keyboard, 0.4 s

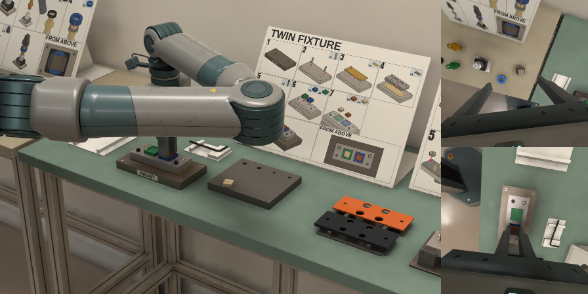R -125 755 1501, -1 100 0, 57 1 82, 20. L -536 534 1892, 0 100 0, 98 0 -17, 128. Camera 817, 0 45 89, 100 1 0

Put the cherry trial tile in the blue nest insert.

R> z15
